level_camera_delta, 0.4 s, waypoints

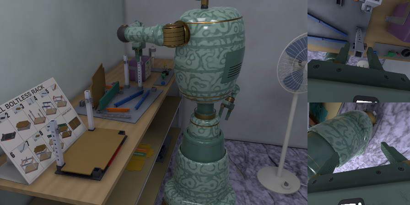R 479 967 1805, -35 87 -35, 61 49 62, 110. L -106 540 1849, 0 100 0, 34 0 94, 46. Base. Camera 1566, -1 42 91, 100 2 0

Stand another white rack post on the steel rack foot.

R500500500 L500501500500500500460
